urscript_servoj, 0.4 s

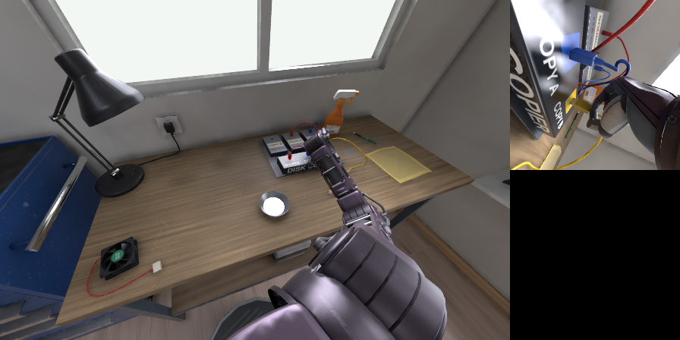R joints 0 48 24 92 -9 -69 -15, 372 -660 82, -32 -81 -48, 93 -36 -1, 0, tips 13 31 91, 16 44 93, 6 37 52, -8 36 47, -18 35 43. Torso joints 601. Base. Head -39 46. Camera 113 -53 524, 54 -43 -72, -62 -78 0
servoj([0.0027, 0.8418, 0.4183, 1.6061, -0.1504, -1.1992, -0.2655])
rq_move(255)
set_thumb([0.013, 0.031, 0.091])
set_index([0.016, 0.044, 0.093])
set_middle([0.006, 0.037, 0.052])
set_ring([-0.008, 0.036, 0.047])
set_little([-0.018, 0.035, 0.043])
set_torso([0.601])
set_base([0.000, 0.000, 0.0000])
set_head([-0.6738, 0.8013])

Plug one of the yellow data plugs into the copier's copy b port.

servoj([0.0016, 0.8538, 0.4278, 1.5925, -0.1380, -1.1879, -0.2731])
set_thumb([0.015, 0.037, 0.088])
set_index([0.018, 0.038, 0.089])
set_ring([-0.009, 0.035, 0.048])
set_base([0.000, 0.000, -0.0002])
